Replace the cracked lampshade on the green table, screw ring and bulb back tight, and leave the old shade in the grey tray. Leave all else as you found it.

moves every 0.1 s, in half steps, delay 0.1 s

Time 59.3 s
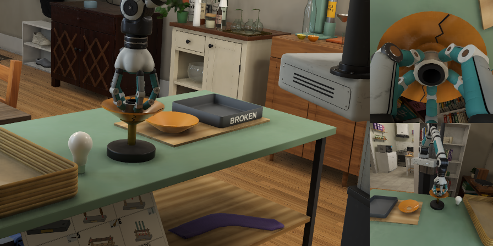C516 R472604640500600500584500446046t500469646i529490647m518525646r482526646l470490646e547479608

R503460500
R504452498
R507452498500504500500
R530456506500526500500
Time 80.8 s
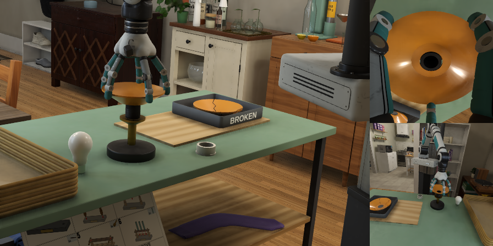C516 R472595639500600500450500586158t500411647i582473647m550570647r449569647l417473647e551474607

R503538500
R501534499
R503526497
R503514497
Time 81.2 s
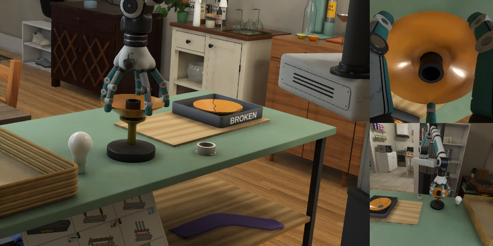C516 R472603639500600500450501586158t500411647i582473647m550570647r449569647l417473647e548478608

R503504500
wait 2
Rt499513504i483503504m491488504l520505505
R504498498t499510503i487502503m493491503r507490503l515503504
R504496498t500503501i496501501m498497501r502497501l505501501
Rt500499500i501500500m500501500r499500500l499500500
hold
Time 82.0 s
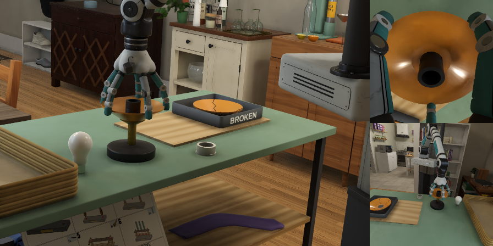C516 R472605639500600500450500586158t500411647i583473647m551570647r448570647l417473646e547479608

R501496499t500499500m500500501r500500501
Ri500500501m500500501r500501501l500500501
R501494499t500498498i502499499m502502499r499502499l498499500
R504484498t500494496i507498496m504506496r496506496l493498496
R504472498t500494496i507498496m505506496r496506496l493498496
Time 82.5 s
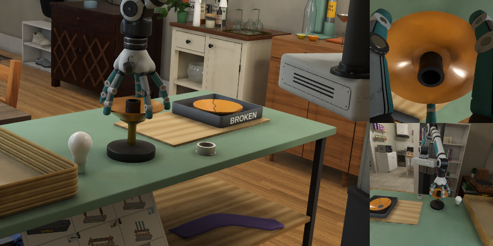C516 R472604639500600500450500586158t500409646i585472647m552572647r447572647l414472646e547479608

R503468500t500496498
R503472500m502502498l498499499
R501482499m501501499
hold
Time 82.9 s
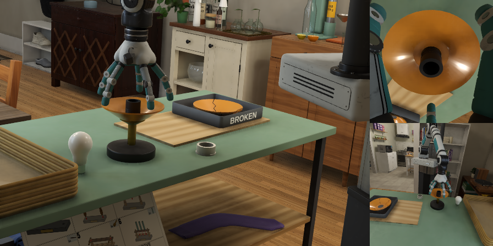C516 R472599639500600500450500586158t500403643i591470643m557578643r443578643l408470643e549476607

hold
R504498498
R506496500500498500500t500503502i499501501m499499501r501499501l502501501
R518484504501484501500t500507504i496502503m497496503r504496503l505502503
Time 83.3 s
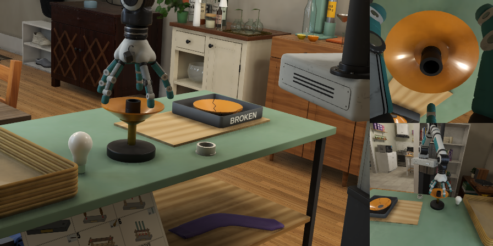C516 R472598639500600500449500586158t500403643i592470643m557578643r443578643l408470643e549476607

R538470509501468501500t500510504i493503504m495493504r506493504l508503504
R561462514500452500500t500511502i490503503m493491503r507491503l510503503
R580460518500440500500t500508500i489503501m493490501r506491501l510503501
R591466523500434500500i490503500m494492500r506492500l510503500
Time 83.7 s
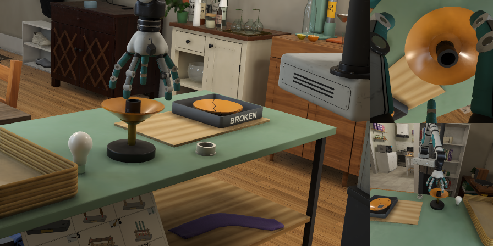C516 R482592642500600500427500568155t500415647i583473647m551570647r450570647l417473646e555469607

R598474524500430500500t500501500i491503500m495493500r505492500l509503500
R600490526501428499500t500502500i491503500m494492500r506492500l509503500
R598504524500428497500t500505500i490503500m494491500r506491500l510503500
R593526522500428497500t500508500i489504500m493491500r506491500l511504500
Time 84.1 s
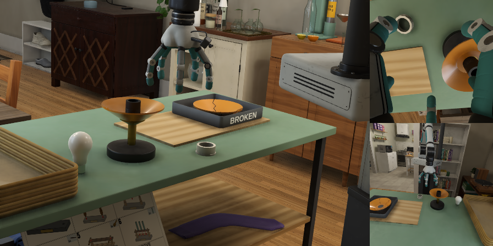C516 R504588647499600500402499521136t500419647i571477647m543560647r457559647l429477646e568458607

R583548521500428500500t500510500i489504500m493491500r507491500l511504500
R565570515500428500500t500510500i489504500m493491500r507491500l511504500
R550584511501430499500t500510500i489503500m493491500r507491500l511503500
R533590506501432499500t500509500i489503500m493491500r507491500l511503500
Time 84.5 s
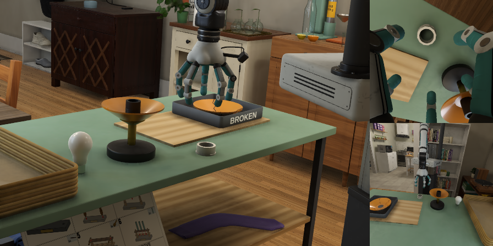C516 R520601651500600499406499466110t500431647i557482647m535549647r465548647l442481646e572458612

R517586502501438501500t500509500i490503500m494492500r506492500l510503500
R508568500501456501500t500510500i495502500m497496500r503496500l505502500
R506546500501476501500t500510500i496501500m498497500r502497500l504502500
R503522500500490500500t500510500i498501500m499498500l502501500
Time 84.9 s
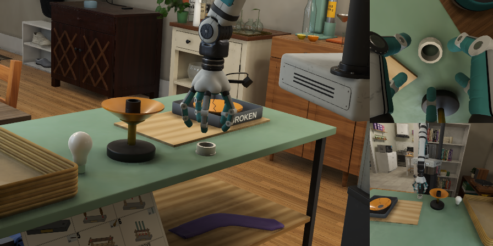C516 R523618652500600500427500432089t500443647i548484647m529541647r471540647l452484646e565467619

Rt500501500i496501500m498496500r503496500l504501500
Rt500504499i491503498m494492498r505492498l509503498
R503498497t500503500i499500500m500499500r500500499l501500500
Rt500505500i498501500m499498500r501498500l502501500
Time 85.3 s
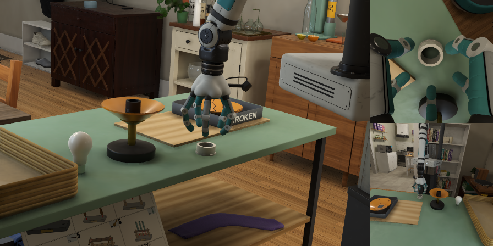C516 R523620652500600499428500430076t500449646i542486646m526535646r475535646l458486646e563469621

Rt500502500i504499501m503504501r497504501l496499501
R503508500t500502500i497501500m498498500r502497500l503501500
R503528503t500505500r502497500
R502544504l504501500
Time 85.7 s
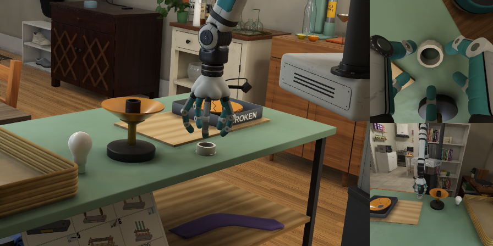C516 R523622652500600499428500430074t500453646i542486646m526536647r474536646l458486646e563470621

R501550501501500501500t500502500i499500500m500499500r500500501l500500501
R501544499t500503499i494502499m496495499r503496499l505502499
R501530499t500501500i499500500m499499500r500499500l501500500
R503516500t500502499i497501499m498498499r502497499l504501499
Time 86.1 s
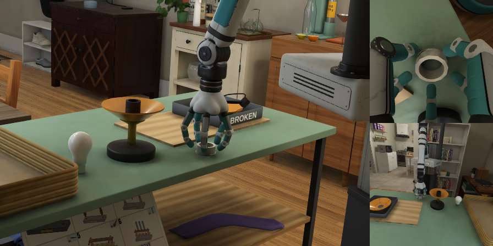C516 R523633653500600500428500430066t500458646i538488646m524532646r476533646l462488646e558477625

Rt500500501i502499501m501502501r499501501l499499501
hold
R503498497
Ri501500500r500501500l499500500
hold
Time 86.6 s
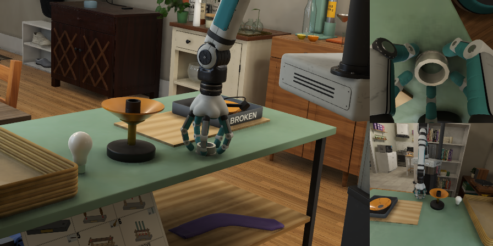C516 R523634653500600500428500430067t500458647i539487647m524534647r476533647l461487647e558479626

Rt500503500i498501500m499498500r502498500l502501500
Rt500506500i495502500m497495500r503495500l505502500
Rt500506500r503495500
Rt500506500i495502500m497495500r503495500l505502500
Rt500506500i495502500m497495500r504495500l505502500
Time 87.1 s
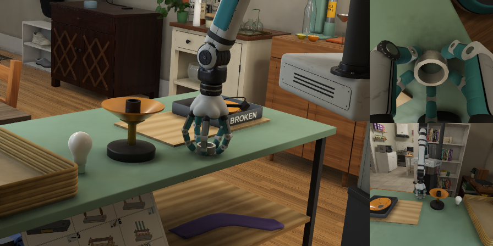C516 R523634653500600500428500430057t500464647i535489647m522530647r479529647l465489647e558479626

Rt500506500i495502500m496495500r504495500l505502500
Rt500506500i495501500m496495500r504495500l505502500
Rt500501499i495501499m499499499r501499499l501500499
Rt500505498i495501498m495494497r504494497l506502498
Rt500511495i488504494m490488493r509487493l514504494
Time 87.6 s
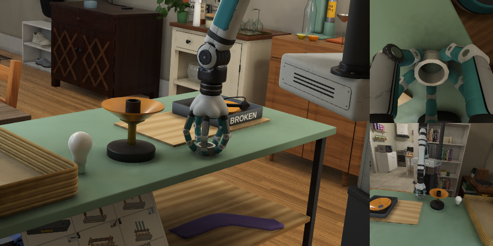C516 R523634653500600500428500430049t500468648i530490647m520527648r481526648l469490647e558479626

Rt500517493i481506491m486482490r514481490l521507491
Rt500518492i480507490m486481489r515481489l522507489
hold
Rm486482490
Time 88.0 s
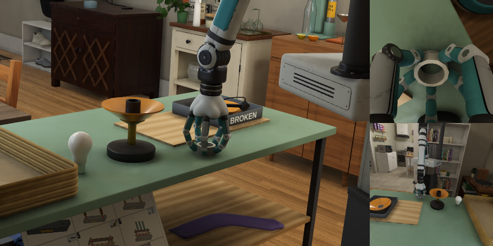C516 R523634653500600500428500430046t500469647i529491646m519525646r481525647l470491647e558479626

Rt500516493r514481489
Rl521506490
hold
R503494500
R501474499500492500500
R500448500500482500500
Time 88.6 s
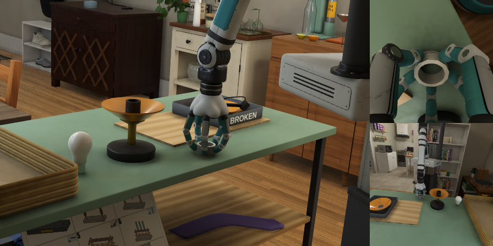C516 R523633653500600500429500430046t500469647i529491646m519525646r481525647l470491646e558479625

R494420497500460500500
R489402495500440500500
R476396491500430500500
R462398488500428500500
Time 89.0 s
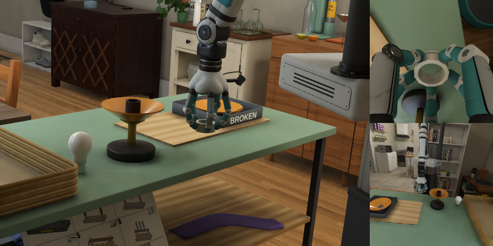C516 R521615652500600500458500409046t500469647i529491646m519525646r481525647l470491646e564468620

R444406486500426500500
R430418481500426500500
R420432477500428500500i481507491m485483490l522505490
R410446475500428500500
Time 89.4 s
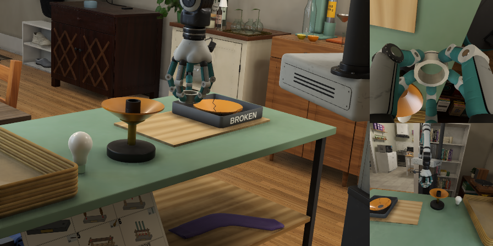C516 R507595649500600500513500401046t500469647i529491646m519525646r481525647l470491646e568460611

R402464473500428500500
R399478470500428500500
R402494470500430500500
R409510474499434501500
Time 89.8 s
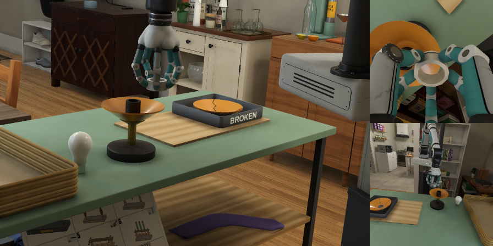C516 R484589643500600500564500423046t500469647i529491646m519525646r481525647l470491646e560464607

R440524482499452501500
R473532491500474503500
R493520496500490503500
hold
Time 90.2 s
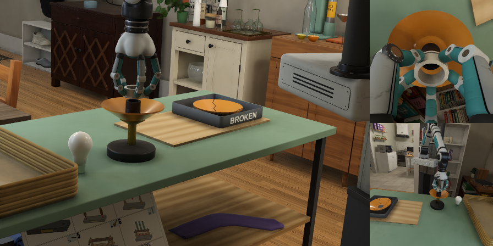C516 R472595640500600500584500446046t500469647i529491646m519525646r481525647l470491646e551474607

hold
hold
R503506500
R503512500
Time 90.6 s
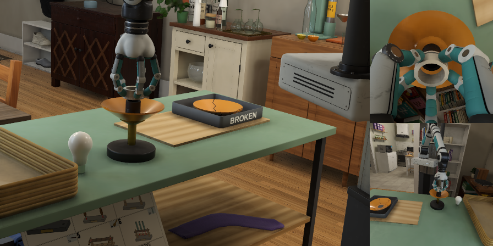C516 R472595640500600500584500446046t500469647i529491646m519525646r481525647l470491646e551474607

R503514500
R503510500
hold
hold
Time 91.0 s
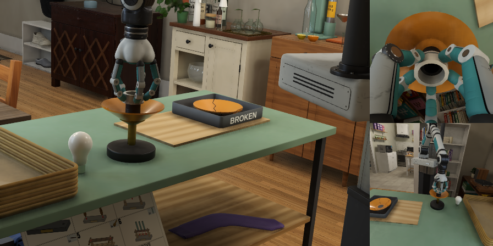C516 R472598640500600500584500446046t500469647i529491646m519525646r481525647l470491646e549476607

hold
R503518500
R503536500
R503536500
R501522499500502500500
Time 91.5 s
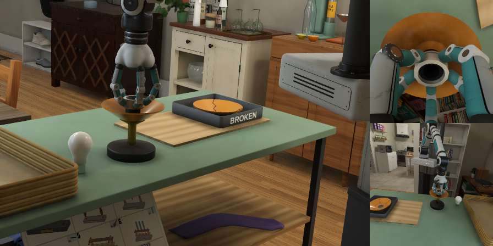C516 R472602640500600500584500446046t500469647i529491646m519525646r481525647l470491646e548478608

R503510497500514500500
R503502500501530501500
R503502500500546500500
R503502500500562500500
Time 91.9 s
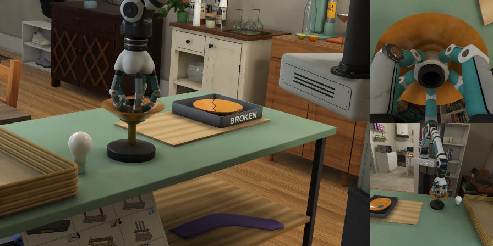C516 R472605640500600500578500437046t500470647i529491646m519526646r481525647l470491646e547480608

R503502500500582500500
R504502498500598500500
R504502498500604500500i481506491r515482489l522506490
R503502500500604500500
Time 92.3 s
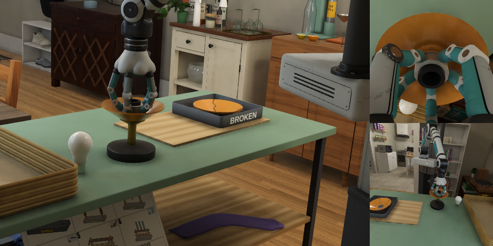C516 R472605640500600500529500404046t500470647i529491646m519525646r481525647l470491646e547480609

R503502500500604500500
R504502498500602500500
R504502498500602500500
R504502498500604500500
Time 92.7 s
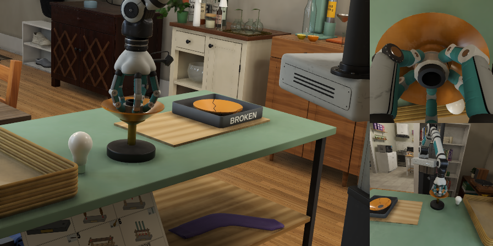C516 R473605640499600500453500412046t500470647i529491646m519525646r482526647l470491646e547479608

R501502499499604499500
R501502499499604499500
R504502498500604500500m484484490r514481489l522505490
R504502498500602500500
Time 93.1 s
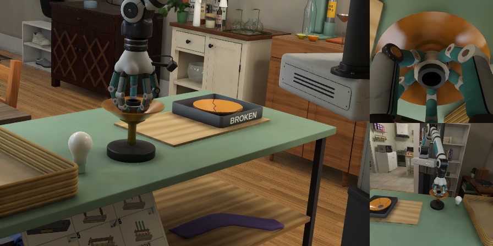C516 R473605640500600500404500471046t500470647i529491646m519525646r482525646l470491646e547480608

R501502499500602500500
R501502499500604500500
R501502499500604500500
R501502499499604501500
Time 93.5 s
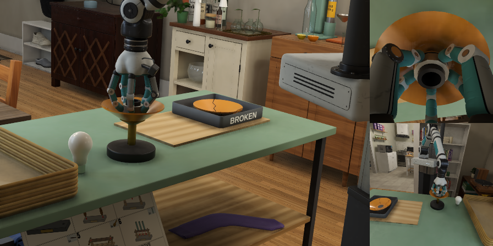C516 R472606639500600500412500547046t500469647i529491646m519525646r482525646l470491646e547480608

R503502500499604501500
R503502500500604500500
R501502499500602500500
R501502499500602500500
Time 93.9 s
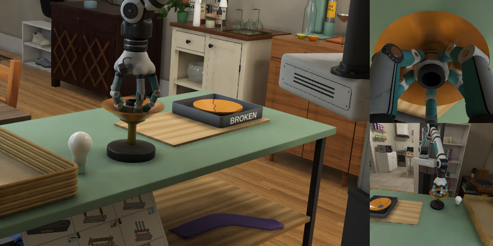C516 R472606639500600500471500596046t500469647i529491646m519525646r481525646l470491646e547480608

R503502500500604500500
R503502500500604500500
R503502500501604501500
R503502500501604501500
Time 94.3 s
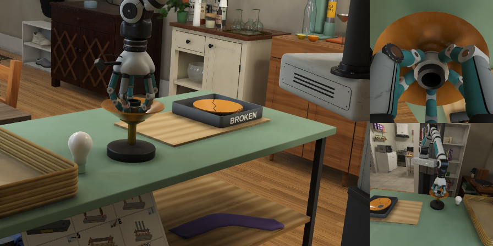C516 R472606639500600500546500589046t500470647i529491646m519525646r481525647l470491646e547480608

R503502500499602501500
R503502500499602501500
R503502500500602500500
R503502500500590500500
